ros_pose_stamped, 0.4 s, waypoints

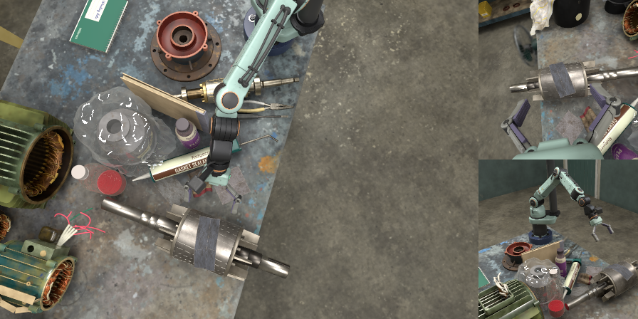R 410 433 271, 47 52 -71, 75 -67 0, 92. Camera 374 496 1032, -9 -16 -98, -88 47 0
pose: {position: {x: 0.4096, y: 0.4326, z: 0.2711}, orientation: {x: -0.844, y: -0.378, z: -0.348, w: 0.154}}
gripper: {position: 0.0919}

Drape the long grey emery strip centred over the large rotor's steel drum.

finished: true
